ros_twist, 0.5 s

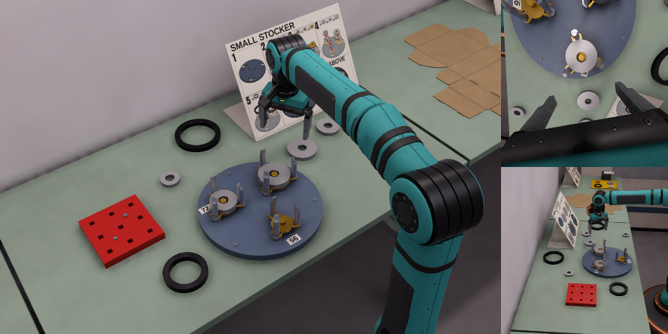R 629 91 972, 0 1 -100, 63 77 0, 109. Camera -428 429 1899, 70 -16 -69, -24 -97 -2

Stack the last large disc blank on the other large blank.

twist: {linear: {x: 0.117, y: -0.115, z: -0.175}, angular: {x: 0.00, y: 0.00, z: 0.00}}
gripper: {position: 0.109}
